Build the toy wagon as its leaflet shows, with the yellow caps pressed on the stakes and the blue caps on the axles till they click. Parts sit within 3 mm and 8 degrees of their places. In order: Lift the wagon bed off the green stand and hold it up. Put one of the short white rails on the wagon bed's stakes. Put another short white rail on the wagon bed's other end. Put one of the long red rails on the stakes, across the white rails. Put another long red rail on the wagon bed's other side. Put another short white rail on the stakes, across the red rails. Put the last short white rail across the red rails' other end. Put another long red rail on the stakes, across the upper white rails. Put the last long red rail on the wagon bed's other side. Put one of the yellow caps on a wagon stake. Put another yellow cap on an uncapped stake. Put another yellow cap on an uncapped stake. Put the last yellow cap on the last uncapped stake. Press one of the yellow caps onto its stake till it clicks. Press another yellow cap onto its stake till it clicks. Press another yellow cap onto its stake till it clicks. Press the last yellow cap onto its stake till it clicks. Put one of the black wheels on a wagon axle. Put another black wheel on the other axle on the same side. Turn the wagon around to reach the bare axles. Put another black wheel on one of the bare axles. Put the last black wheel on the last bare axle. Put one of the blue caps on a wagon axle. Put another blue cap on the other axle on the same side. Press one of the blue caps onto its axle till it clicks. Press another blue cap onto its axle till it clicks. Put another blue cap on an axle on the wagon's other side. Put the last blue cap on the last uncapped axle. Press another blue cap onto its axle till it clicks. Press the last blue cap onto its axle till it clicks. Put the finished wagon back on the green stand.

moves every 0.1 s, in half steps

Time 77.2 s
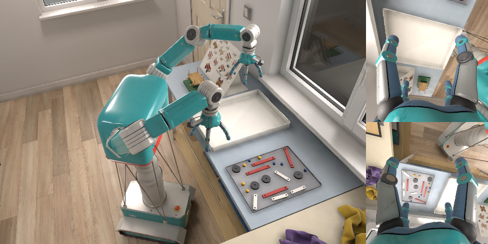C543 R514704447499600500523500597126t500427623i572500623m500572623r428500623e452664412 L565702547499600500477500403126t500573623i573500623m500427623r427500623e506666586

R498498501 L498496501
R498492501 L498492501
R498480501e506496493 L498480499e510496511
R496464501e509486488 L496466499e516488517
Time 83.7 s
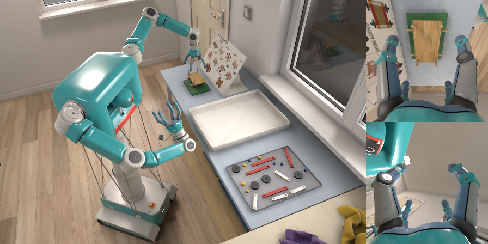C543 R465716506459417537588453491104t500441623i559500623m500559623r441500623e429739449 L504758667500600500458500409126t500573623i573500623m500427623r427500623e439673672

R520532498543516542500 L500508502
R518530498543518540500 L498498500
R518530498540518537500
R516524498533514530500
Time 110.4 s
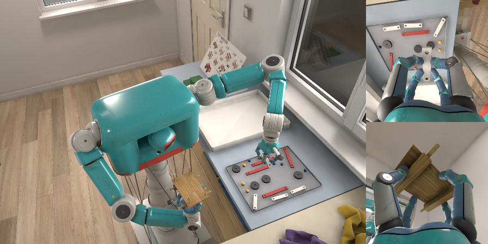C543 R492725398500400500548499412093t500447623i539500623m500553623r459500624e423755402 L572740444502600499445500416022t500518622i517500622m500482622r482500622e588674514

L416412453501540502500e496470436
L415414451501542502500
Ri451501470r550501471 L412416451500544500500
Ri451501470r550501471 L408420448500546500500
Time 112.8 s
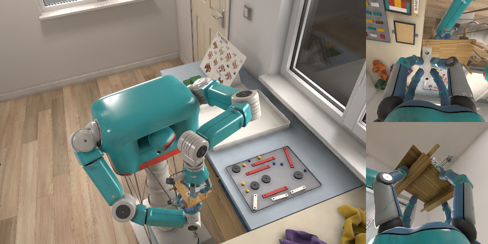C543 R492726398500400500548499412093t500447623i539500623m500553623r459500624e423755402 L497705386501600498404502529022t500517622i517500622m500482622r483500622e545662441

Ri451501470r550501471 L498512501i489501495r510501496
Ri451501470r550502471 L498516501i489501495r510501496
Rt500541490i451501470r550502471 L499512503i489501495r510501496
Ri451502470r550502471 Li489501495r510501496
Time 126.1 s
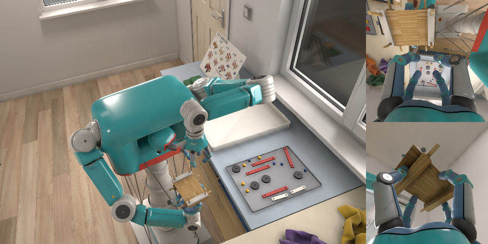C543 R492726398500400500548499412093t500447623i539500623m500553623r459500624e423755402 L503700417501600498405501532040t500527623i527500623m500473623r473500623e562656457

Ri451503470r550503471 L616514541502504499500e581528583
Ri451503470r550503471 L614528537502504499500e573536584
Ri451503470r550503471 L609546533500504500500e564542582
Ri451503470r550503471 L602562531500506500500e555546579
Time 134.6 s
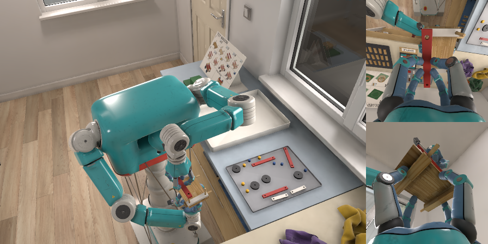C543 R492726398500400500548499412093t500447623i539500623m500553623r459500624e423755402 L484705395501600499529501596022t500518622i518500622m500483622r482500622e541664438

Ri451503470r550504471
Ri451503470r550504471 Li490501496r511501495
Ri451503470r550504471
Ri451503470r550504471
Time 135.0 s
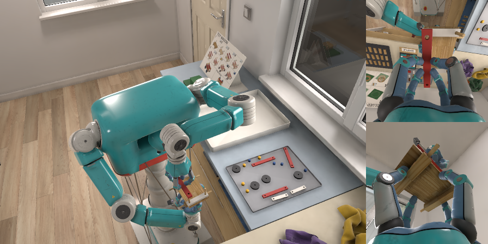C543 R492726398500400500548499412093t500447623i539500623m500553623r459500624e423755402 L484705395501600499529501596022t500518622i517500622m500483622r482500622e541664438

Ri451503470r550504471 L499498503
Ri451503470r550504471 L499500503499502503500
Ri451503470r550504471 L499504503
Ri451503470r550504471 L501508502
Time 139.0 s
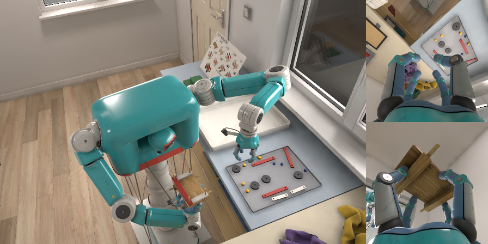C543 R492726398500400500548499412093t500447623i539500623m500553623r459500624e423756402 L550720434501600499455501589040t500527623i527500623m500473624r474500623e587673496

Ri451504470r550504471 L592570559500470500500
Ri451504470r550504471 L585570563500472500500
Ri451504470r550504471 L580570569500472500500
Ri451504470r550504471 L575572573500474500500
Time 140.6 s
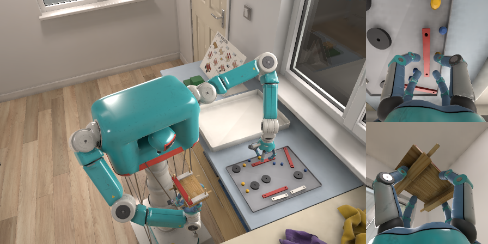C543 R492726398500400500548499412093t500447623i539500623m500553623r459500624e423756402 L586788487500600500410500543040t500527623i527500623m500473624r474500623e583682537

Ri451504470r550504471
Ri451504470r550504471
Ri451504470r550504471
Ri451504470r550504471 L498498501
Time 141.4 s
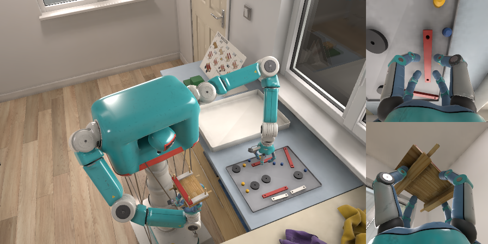C543 R492726398500400500548500412093t500447623i539500623m500553623r459500624e423756402 L586794487500600500410500543040t500527623i527500623m500473624r474500623e585684534

Ri451504470r550504471 L499522503
Ri451504470r550504471 L499518503
Ri451504470r550504471 L499514503
Ri451504470r550504471 L500506500
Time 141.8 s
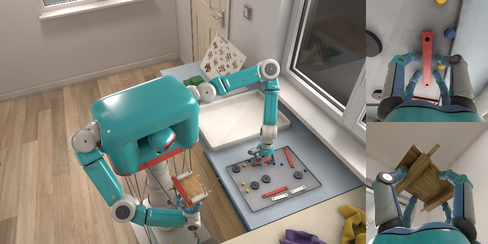C543 R492725398500400500548499412093t500447623i539500623m500553623r459500624e423756402 L586797487500600500409500542040t500527623i526500623m500473623r474500623e586687533

Ri451504470r550504471
Ri451504470r550504471
Ri451504470r550504471
Ri451504470r550504471 Lt500495500i495500500m500505500r505500500
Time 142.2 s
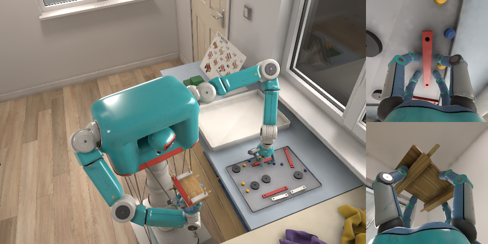C543 R492725398500400500548499412093t500447623i539500623m500553623r459500624e423756402 L586797487500600500409500542040t500527623i526500623m500473623r474500623e586687533

Ri451504470r550504471
Ri451504470r550504471 Lt500494500m500506500r505500500
Ri451504470r550504471 Lt500494500i495500500m500506500r505500500
Ri451504470r550504471 Lt500495500i495500500m500505500r505500500
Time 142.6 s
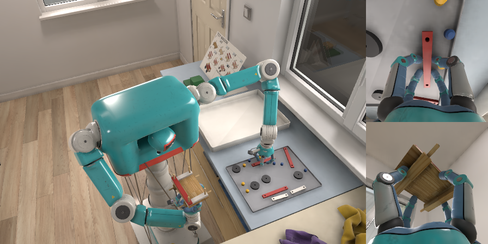C543 R492725398500400500548499412093t500447623i539500623m500553623r459500624e423756402 L586797487500600500409500542028t500521623i521500623m500479623r479500623e586687533

Ri451504470r550504471 Lt500495500i495500500m500505500r505500500
Ri451504470r550504471 Li497500500m500505500r505500500
Ri451504470r550504471 Lt500497498i496500498m500505498r504500498
Ri451504470r550504471 Lt500494497i491500496m500509496r509500496
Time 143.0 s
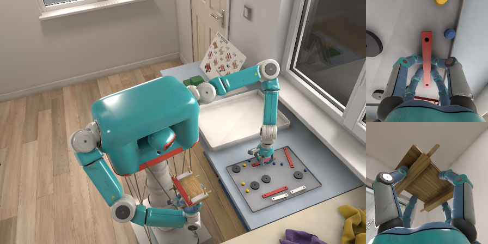C543 R492725398500400500548499412093t500447623i539500623m500553623r459500624e423756402 L586797487500600500409500542024t500519623i519500623m500481623r481500623e586687533

Ri451504470r550504471 Lt500490495i486500493m500514493r514500493
Ri451504470r550504471 L498490501t500491496i487500494m500513494r513500494
Ri451504470r550504471 L500464500i489500495
Ri451504470r550504471 L499430488499504498500
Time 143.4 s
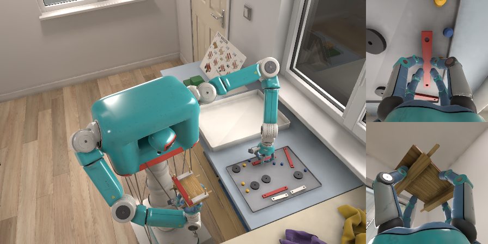C543 R492726398500400500548499412093t500447623i539500623m500553623r459500624e423756402 L586792486500600500409500542021t500517622i517500622m500483623r482500623e585685534

Ri451504470r550504471 L495400474500508500500
Ri451504470r550504471 L493390454500514500500
Ri451504470r550504471 L493394435500522500500
Ri451504470r550504471 L488402424500526500500
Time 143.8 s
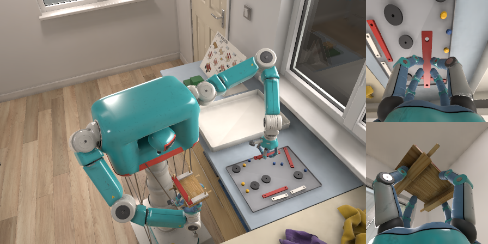C543 R492725398500400500548499412093t500447623i539500623m500553623r459500624e423756402 L585770475501600500416501554021t500517622i517500622m500483623r483500623e582677537

Ri451504470r550504471 L482404418500528500500
Ri451504470r550504471 L475408418500528500500
Ri451504470r550504471 L464410421500528500500
Ri451504470r550504471 L453412423500528500500e518498445
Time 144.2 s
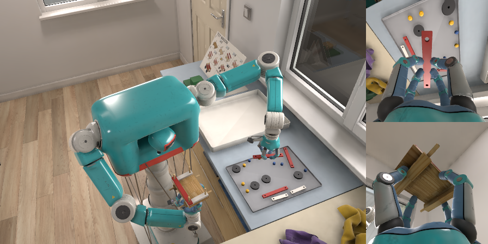C543 R492725398500400500548499412093t500447623i539500623m500553623r459500624e423756402 L578750458501600500429501571021t500517622i517500622m500483623r483500623e585678529

Ri451504470r550504471 L443414425500528500500e517494431
Ri451504470r550504471 L433418429500528500500
Ri451504470r550504471 L427422433500528500500
Ri451504470r550504471 L422422437498530501500
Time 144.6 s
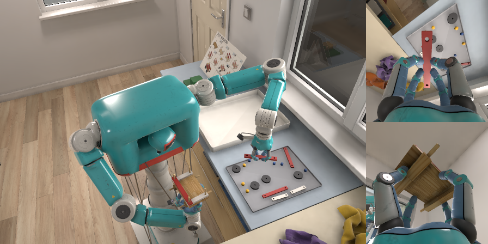C543 R492726398500400500548500412093t500447623i539500623m500553623r459500624e423755402 L563733442501600499446501584021t500517622i517500622m500483623r483500623e588676513

Ri451504470r550504471 L416424443498530501500
Ri451504470r550504471 L412426448500532500500
Ri451504470r550504471 L407426451500532500500e482472404
Ri451504470r550504471 L404428456500534500500
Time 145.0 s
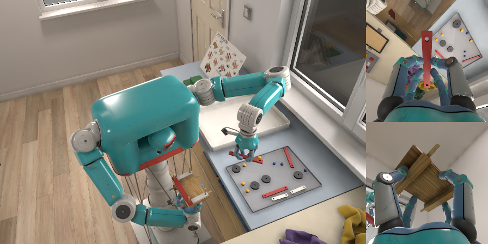C543 R492726398500400500548500412093t500447623i539500623m500553623r459500624e423755402 L544717431501600499468501595021t500517622i517500622m500483623r483500623e587672493

Ri451504470r550504471 L401430463500536500500
Ri451504470r550504471 L397432468500538500500
Ri451504470r550504471 L394436467500540500500
Ri451504470r550504471 L395448457498542501500e439470408
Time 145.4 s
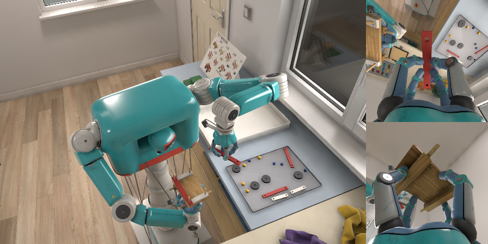C543 R492726398500400500548499412093t500447623i539500623m500553623r459500624e423755402 L522703423501600499497501600021t500517622i517500622m500483623r483500623e577666472

Ri451504470r550504471 L397464443498540501500e429474408
Ri451504470r550504471 L403480430500536500500e422486408
Ri451504470r550504471 L411494420499534498500e418498413
Ri451504470r550504471 L431510433497528499500e432508434
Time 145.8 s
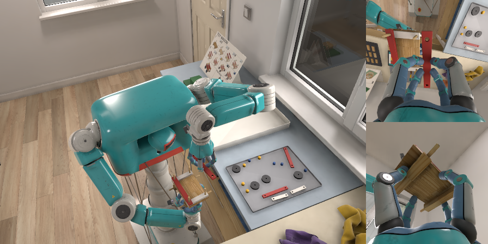C543 R492726398500400500548500412093t500447623i539500623m500553623r459500624e423755402 L502700407501600499524501597021t500517622i517500622m500483623r483500623e560662452

Ri451504470r550504471 L459524460498516501500
Ri451504470r550504471 L482526483498506501500
Ri451504470r550504471 L494514494
Ri451504470r550504471
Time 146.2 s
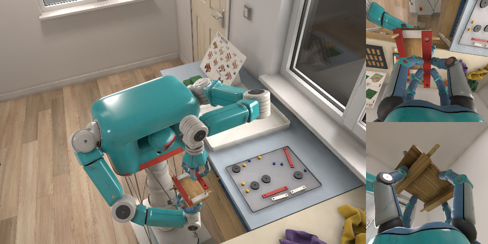C543 R492725398500400500548500412093t500447623i539500623m500553623r459500624e423756402 L498705403500600498529502596021t500517622i517500622m500483623r483500623e555665447

Ri451504470r550504471
Ri451504470m500445478r550504471
Ri451504470r550504471 L499498503499500498500
Ri451504470r550504471 L499498503498500497500
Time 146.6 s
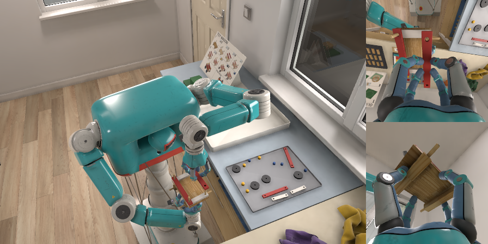C543 R492726398500400500548499412093t500447623i539500623m500553623r459500624e423756402 L498705403501600498529502596021t500517622i517500622m500483623r483500623e555665447

Ri451504470m500445479r550504471 L499502503497500495500
Ri451504470r550504471 L499506503
Ri451504470r550504471 L499512503
Ri451504470r550504471 L501514502
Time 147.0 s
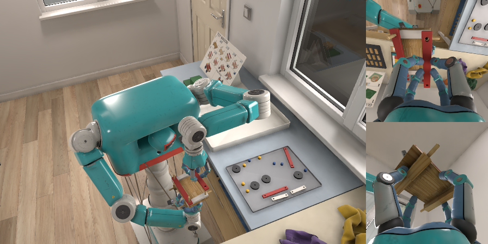C543 R492726398500400500548499412093t500447623i539500623m500553623r459500624e423756402 L498707403503600497529502596021t500517622i517500622m500483623r483500623e555665446

Ri451504470r550504471 L501512502
Ri451504470r550504471
Ri451504470r550504471
Ri451504470r550504471
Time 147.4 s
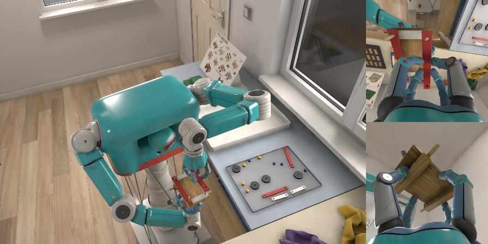C543 R492726398500400500548500412093t500447623i539500623m500553623r459500624e423756402 L498709403503600496529503596021t500517623i517500622m500483622r483500622e556666446

Ri451504470r550504471
Ri451504470r550504471
Ri451504470r550504471
Ri451504470r550504471 L498498501
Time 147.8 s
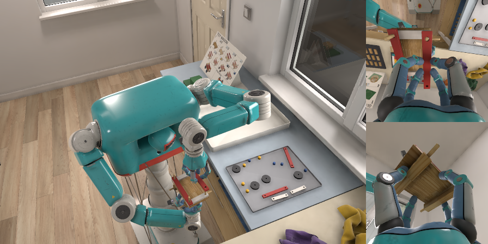C543 R492726398500400500548500412093t500447623i539500623m500553623r459500624e423756402 L498709403503600496529503596021t500517623i517500622m500483622r483500622e556666446

Ri451504470r550504471
Ri451504470r550504471
Ri451504470r550504471
Ri451504470r550504471
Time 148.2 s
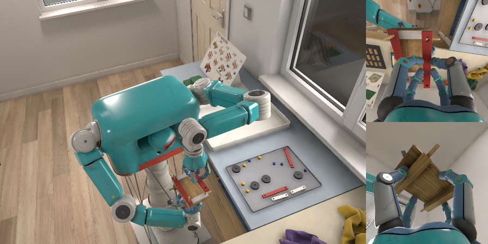C543 R492726398500400500548500412093t500447623i539500623m500553623r459500624e423756402 L498709403503600497529503596021t500517623i517500622m500483622r483500622e556666446

Ri451504470r550504471 L498500501
Ri451504470r550504471 L498512501
Ri451504470r550504471 L499524503
Ri451504470r550504471 L499530503
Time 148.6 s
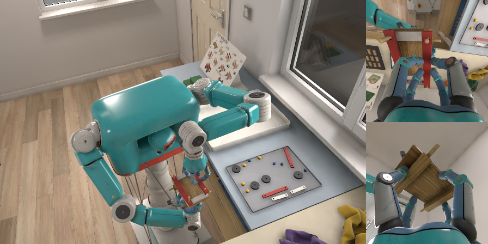C543 R492726398500400500548499412093t500447623i539500623m500553623r459500624e423756402 L498713403503600497529502596021t500517623i517500622m500483622r483500622e556668446

Ri451504470r550504471 L498526501
Ri451504470r550504471 L498516501
Ri451504470r550504471
Ri451504470r550504471
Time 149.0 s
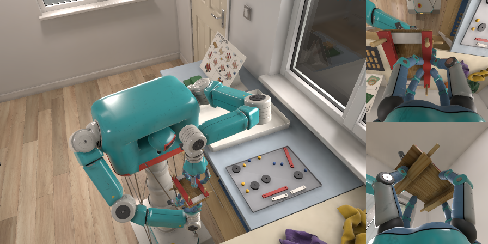C543 R492726398500400501548499412093t500447623i539500623m500553623r459500624e423756402 L498716403503600497529503596021t500517623i517500622m500483622r483500622e557670445

Ri451504470r550504471
Ri451504470r550504471 Lt500494498i492500497m500509496r509500496
Ri451504470r550504471 Lt500498499i497500499m500503499r503500499
Ri451504470r550504471 L501500502t500501500i501500500m500499500r499500500
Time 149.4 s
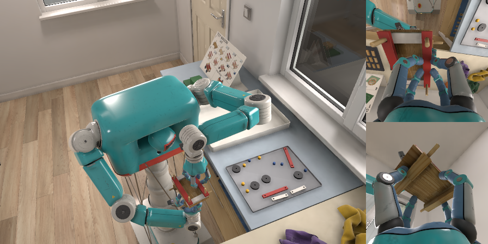C543 R492726398500400501548499412093t500447623i539500623m500553623r459500624e423756402 L498716403503600497529502596023t500518623i518500623m500482623r482500623e557670445

Ri451504470r550504471 Lt500502500i502500500m500498500r498500500
Ri451504470r550504471 L499492503t500503500i503500500m500497500r497500500
Ri451504470r550504471 L498468501t500504500i504500500m500496500r496500500
Ri451504470r550504471 L502442503t500506500i506500500m500494500r494500500
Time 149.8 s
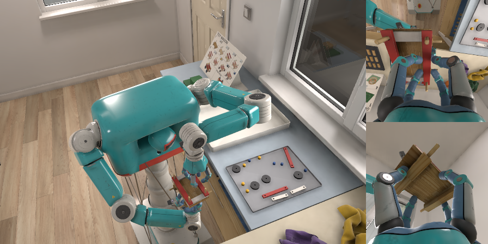C543 R492725398500400500548499412093t500447623i539500623m500553623r459500624e423756402 L498712403503600497529502596030t500522623i522500623m500478623r478500623e556669446

Ri451504470r550504471 L528426510498492501500
Ri451504470r550504471 L560426518498482501500t500503500m500497500
Ri451504470r550504471 L593454527501470502500e554478560
Ri451504470r550504471 L615490532501462502500
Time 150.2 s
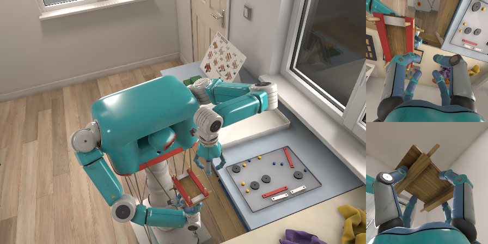C543 R492725398500400500548499412093t500447623i539500623m500553623r459500624e423755402 L514700407502600497513503599038t500526623i526500623m500475623r474500623e563663454

Ri451504470r550504471 L623518536501458502500
Ri451504470r550504471 L618536537500456500500
Ri451504470r550504471 L608556536500454500500
Ri451504470r550504471 L598570536501454502500
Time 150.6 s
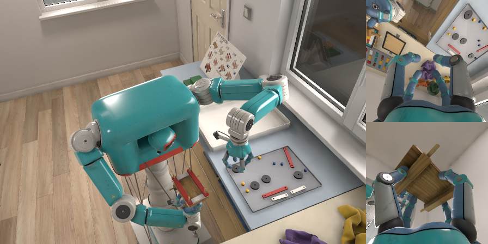C543 R492726398500400500548499412093t500447623i539500623m500553623r459500624e423755402 L539710415502600498479503598038t500526623i526500623m500475623r474500623e578668472

Ri451504470r550504471 L593580534501456502500
Ri451504470r550504471 L589588532500458500500e535538568
Ri451504470r550504471 L585592530500460500500e528534563
Ri451504470r550504471 L582594529501462502500e523534559
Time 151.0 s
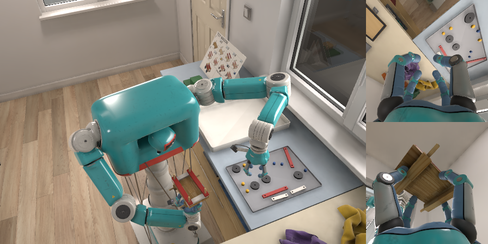C543 R492726398500400500548499412093t500447623i539500623m500553623r459500624e423755402 L558730421501600499450502586038t500526623i526500623m500475623r474500623e586677487

Ri451504470r550504471 L579596529501464502500
Ri451504470r550504471 L575600527500464500500
Ri451504470r550504471 L573602526500464500500
Ri451504470r550504471 L570602526500466500500
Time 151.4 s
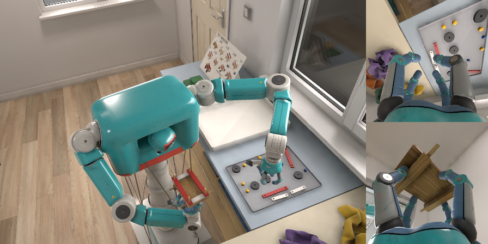C543 R492725398500400500548499412093t500447623i539500623m500553623r459500624e423756402 L574753427501600500428500570038t500526623i526500623m500475623r474500623e590685496

Ri451504470r550504471 L567606525500468500500
Ri451504470r550504471 L566608523500468500500
Ri451504470r550504471 L557608520498472501500
Ri451504470r550504471 L544606516497478499500
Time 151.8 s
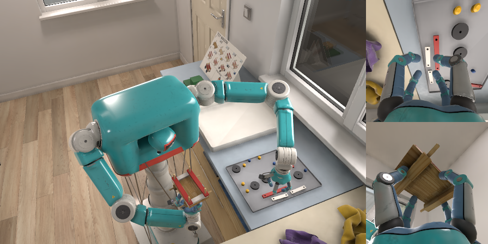C543 R492726398500400500548499412093t500447623i539500623m500553623r459500624e423756402 L588777431500600500414500552038t500526623i526500623m500475623r474500623e591695499

Ri451504470r550504471 L527588511499488498500e498538489
Ri451504470r550504471 L511562505
Ri451504470r550504471 L501530502
Ri451504470r550504471 L498508501500500500500
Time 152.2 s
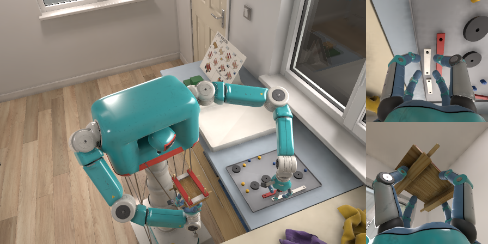C543 R492726398500400500548500412093t500447623i539500623m500553623r459500624e423755402 L590789432500600500413500549038t500526623i526500623m500475623r474500623e590702497

Ri451504470r550504471
Ri451504470r550504471
Ri451504470r550504471
Ri451504470r550504471
Ri451504470r550504471
Ri451504470r550504471 L498494501
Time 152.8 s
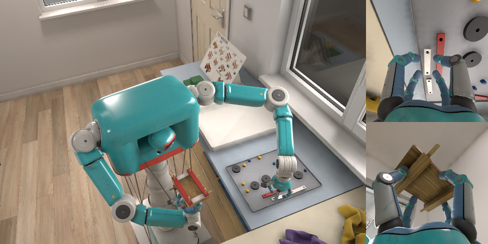C543 R492726398500400500548499412093t500447623i539500623m500553623r459500624e423755402 L590788432500600500413500549038t500526623i526500623m500475623r474500623e590702497

Ri451504470r550504471
Ri451504470r550504471
Ri451504470r550504471
Ri451504470r550504471
Ri451504470r550504471 L504502502t500492500i492500500m500508500r508500500
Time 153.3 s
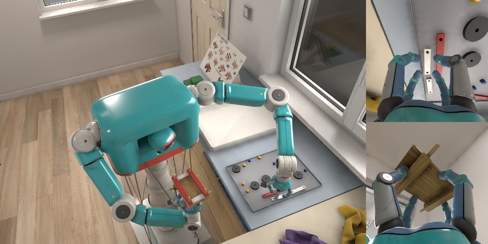C543 R492726398500400500548499412093t500447623i539500623m500553623r459500624e423755402 L590788432500600500413500549038t500526623i526500623m500475623r474500623e590702497

Ri451504470r550504471 L511508505t500488500i489500500m500512500r512500500
Ri451504470r550504471 L514514507t500488500i489500500m500512500r512500500
Ri451504470r550504471 L514516507t500490500i489500500m500511500r511500500
Ri451504470r550504471 L512514507t500496498i494500497m500506497r506500497
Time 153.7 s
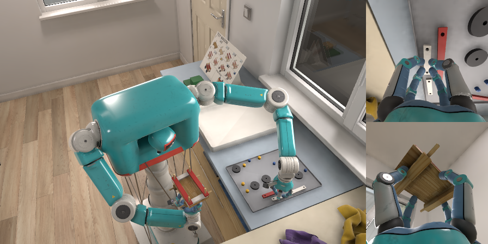C543 R492726398500400500548499412093t500447623i539500623m500553623r459500624e423755402 L593792433500600500413500549011t500512623i514500623m500487623r487500623e590704497

Ri451504470r550504471 L508512504t500498500i497500500m500503500r503500500
Ri451504470r550504471 L504510502t500498499i497500498m500504498r504500498
Ri451504470r550504471 L500510500t500493497i491500496m500510496r510500496
Ri451504470r550504471 L500508500t500501500i501500500m500501500r501500500
